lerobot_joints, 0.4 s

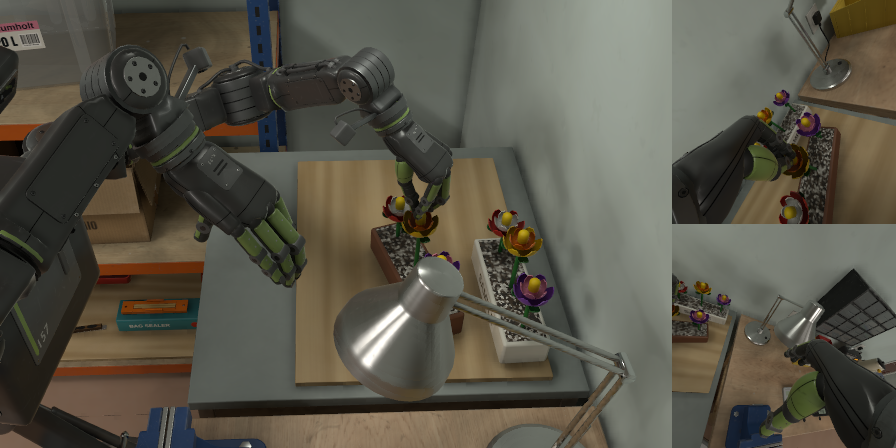R joints 146 20 -95 92 -74 100 -97, 399 -51 396, 1 1 -100, 97 -25 0, 96, tips 15 -12 123, 21 106 124, 4 106 125, -13 107 122, -28 104 102. L joints 85 45 -56 84 74 -83 11, 587 246 201, 1 0 -100, -92 39 -1, 0, tips 15 -44 124, 24 -51 126, 6 -50 123, -10 -43 56, -22 -41 51. Torso joints 381. Base. Camera 567 -610 998, -9 71 -70, 99 13 0
{"right_j1.pos": 146.2, "right_j2.pos": 20.3, "right_j3.pos": -94.9, "right_j4.pos": 91.7, "right_j5.pos": -74.2, "right_j6.pos": 99.6, "right_j7.pos": -97.5, "right_grip.pos": 100, "right_thumb_x.pos": 15.0, "right_thumb_y.pos": -12.0, "right_thumb_z.pos": 123.1, "right_index_x.pos": 21.1, "right_index_y.pos": 105.6, "right_index_z.pos": 124.2, "right_middle_x.pos": 3.9, "right_middle_y.pos": 106.3, "right_middle_z.pos": 125.3, "right_ring_x.pos": -12.5, "right_ring_y.pos": 106.7, "right_ring_z.pos": 121.6, "right_little_x.pos": -28.2, "right_little_y.pos": 104.4, "right_little_z.pos": 102.2, "left_j1.pos": 85.3, "left_j2.pos": 45.0, "left_j3.pos": -56.1, "left_j4.pos": 83.6, "left_j5.pos": 74.4, "left_j6.pos": -83.3, "left_j7.pos": 11.1, "left_grip.pos": 0, "left_thumb_x.pos": 15.2, "left_thumb_y.pos": -44.1, "left_thumb_z.pos": 123.8, "left_index_x.pos": 24.3, "left_index_y.pos": -50.8, "left_index_z.pos": 125.7, "left_middle_x.pos": 5.7, "left_middle_y.pos": -49.6, "left_middle_z.pos": 123.1, "left_ring_x.pos": -9.9, "left_ring_y.pos": -43.1, "left_ring_z.pos": 56.1, "left_little_x.pos": -22.0, "left_little_y.pos": -41.1, "left_little_z.pos": 51.2, "t1.pos": 381.4, "forward.pos": 0.0, "left.pos": 0.0, "turn_left.pos": 0.0}

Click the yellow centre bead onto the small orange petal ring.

{"right_j1.pos": 146.3, "right_j2.pos": 20.3, "right_j3.pos": -94.8, "right_j4.pos": 91.8, "right_j5.pos": -74.1, "right_j6.pos": 99.7, "right_j7.pos": -97.4, "right_grip.pos": 100, "right_thumb_x.pos": 14.9, "right_thumb_y.pos": -12.0, "right_thumb_z.pos": 123.1, "right_index_x.pos": 21.1, "right_index_y.pos": 105.6, "right_index_z.pos": 124.3, "right_middle_x.pos": 3.9, "right_middle_y.pos": 106.3, "right_middle_z.pos": 125.3, "right_ring_x.pos": -12.6, "right_ring_y.pos": 106.7, "right_ring_z.pos": 121.6, "right_little_x.pos": -28.2, "right_little_y.pos": 104.3, "right_little_z.pos": 102.2, "left_j1.pos": 87.7, "left_j2.pos": 44.2, "left_j3.pos": -55.4, "left_j4.pos": 82.3, "left_j5.pos": 75.4, "left_j6.pos": -86.3, "left_j7.pos": 11.0, "left_grip.pos": 0, "left_thumb_x.pos": 16.2, "left_thumb_y.pos": -49.1, "left_thumb_z.pos": 121.8, "left_index_x.pos": 23.1, "left_index_y.pos": -48.2, "left_index_z.pos": 124.5, "left_middle_x.pos": 5.8, "left_middle_y.pos": -50.9, "left_middle_z.pos": 123.8, "left_ring_x.pos": -9.9, "left_ring_y.pos": -42.1, "left_ring_z.pos": 58.1, "left_little_x.pos": -21.1, "left_little_y.pos": -41.4, "left_little_z.pos": 52.1, "t1.pos": 381.4, "forward.pos": 0.0, "left.pos": 0.1, "turn_left.pos": 0.0}
